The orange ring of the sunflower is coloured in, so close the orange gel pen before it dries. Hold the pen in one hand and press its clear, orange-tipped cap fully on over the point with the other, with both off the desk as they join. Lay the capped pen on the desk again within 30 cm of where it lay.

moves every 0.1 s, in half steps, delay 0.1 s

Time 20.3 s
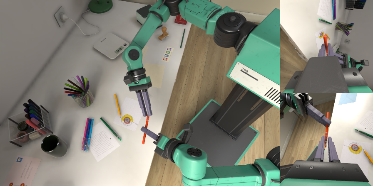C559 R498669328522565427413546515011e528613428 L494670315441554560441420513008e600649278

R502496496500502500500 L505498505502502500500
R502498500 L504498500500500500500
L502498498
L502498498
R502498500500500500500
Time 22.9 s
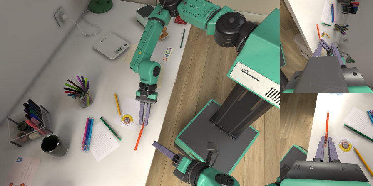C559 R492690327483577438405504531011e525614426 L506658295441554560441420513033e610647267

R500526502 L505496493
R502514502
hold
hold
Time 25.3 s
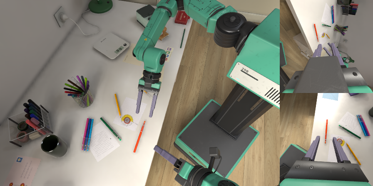C559 R494677333479577439405500532045e534611433 L507658292441554560441420513033e610646267

hold
hold
hold
R502498500
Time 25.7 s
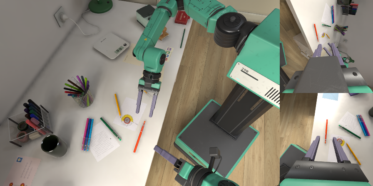C559 R494677333479577439405500532045e534611433 L507658292441554560441420513033e610646267

done
